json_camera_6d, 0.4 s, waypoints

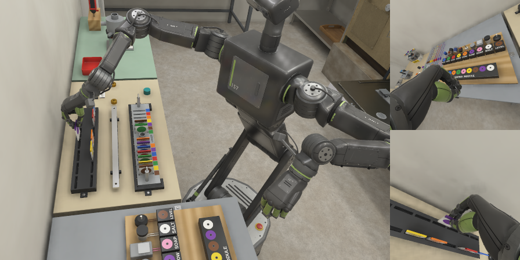R -445 -22 1187, -10 73 67, -99 -3 -12, 0, tips 14 40 124, 24 53 126, 6 55 125, -10 40 62, -21 40 56. L 204 223 885, -10 74 67, 75 -39 54, 0, tips 15 -42 124, 24 -50 125, 6 -50 125, -10 -42 60, -22 -40 55. Base. Camera 947, 9 -73 -67
{"right": {"position": [-0.445, -0.022, 1.187], "rotation": [0.069, 0.678, -0.732, -0.992, -0.030, -0.121], "gripper": 0.000, "thumb": [0.014, 0.040, 0.124], "index": [0.024, 0.053, 0.126], "middle": [0.006, 0.055, 0.125], "ring": [-0.010, 0.040, 0.062], "little": [-0.021, 0.040, 0.056]}, "left": {"position": [0.204, 0.223, 0.885], "rotation": [-0.658, -0.553, 0.511, 0.747, -0.390, 0.539], "gripper": 0.000, "thumb": [0.015, -0.042, 0.124], "index": [0.024, -0.050, 0.125], "middle": [0.006, -0.050, 0.125], "ring": [-0.010, -0.042, 0.060], "little": [-0.022, -0.040, 0.055]}, "base": [0.000, 0.000, 0.000]}

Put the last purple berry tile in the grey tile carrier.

{"right": {"position": [-0.385, -0.072, 1.186], "rotation": [-0.436, 0.584, -0.685, -0.894, -0.369, 0.254], "gripper": 0.000, "thumb": [0.016, 0.051, 0.121], "index": [0.022, 0.046, 0.124], "middle": [0.006, 0.050, 0.123], "ring": [-0.010, 0.041, 0.058], "little": [-0.021, 0.041, 0.054]}, "left": {"position": [0.205, 0.223, 0.885], "rotation": [-0.658, -0.553, 0.511, 0.747, -0.390, 0.539], "gripper": 0.000, "thumb": [0.015, -0.044, 0.123], "index": [0.023, -0.049, 0.125], "middle": [0.006, -0.049, 0.124], "ring": [-0.010, -0.041, 0.059], "little": [-0.021, -0.040, 0.054]}, "base": [0.000, 0.000, 0.000]}
